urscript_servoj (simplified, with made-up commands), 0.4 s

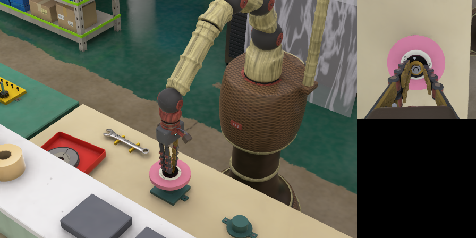R joints -6 29 27 72 0 51 97, 702 72 137, 1 0 -100, -100 1 -1, 29. Torso joints 243. Camera 1714 1014 1431, -59 -52 -62, -67 74 0
servoj([-0.1049, 0.5000, 0.4726, 1.2645, 0.0005, 0.8879, 1.6866])
rq_move(200)
set_torso([0.243])

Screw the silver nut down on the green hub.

servoj([-0.1062, 0.5036, 0.4702, 1.2602, -0.0050, 0.8940, 0.7494])
